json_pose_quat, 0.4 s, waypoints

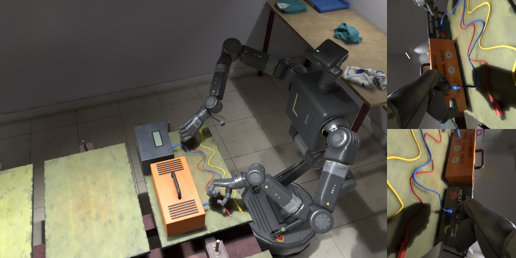R 600 -161 78, 59 -37 -72, 54 84 0, 12, tips 18 28 107, 18 66 108, 6 43 74, -10 41 66, -21 39 59. L 557 236 79, 56 42 -71, -60 80 1, 12, tips 18 -28 106, 17 -67 108, 6 -43 74, -10 -41 65, -22 -39 59. Base. Camera 824 905 1286, -17 -66 -73, -97 25 1
{"right": {"position": [0.600, -0.161, 0.078], "rotation": [0.361, 0.260, 0.890, -0.104], "gripper": 0.012, "thumb": [0.018, 0.028, 0.107], "index": [0.018, 0.066, 0.108], "middle": [0.006, 0.043, 0.074], "ring": [-0.010, 0.041, 0.066], "little": [-0.021, 0.039, 0.059]}, "left": {"position": [0.557, 0.236, 0.079], "rotation": [0.360, -0.290, 0.878, 0.122], "gripper": 0.012, "thumb": [0.018, -0.028, 0.106], "index": [0.017, -0.067, 0.108], "middle": [0.006, -0.043, 0.074], "ring": [-0.010, -0.041, 0.065], "little": [-0.022, -0.039, 0.059]}, "base": [0.000, 0.000, 0.000]}

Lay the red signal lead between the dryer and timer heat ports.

{"right": {"position": [0.564, -0.188, 0.080], "rotation": [0.328, 0.461, 0.802, -0.191], "index": [0.017, 0.066, 0.108], "ring": [-0.010, 0.040, 0.066], "little": [-0.021, 0.039, 0.060]}, "left": {"position": [0.529, 0.247, 0.082], "rotation": [0.324, -0.486, 0.786, 0.202], "index": [0.018, -0.067, 0.107], "ring": [-0.010, -0.040, 0.066], "little": [-0.021, -0.039, 0.060]}}
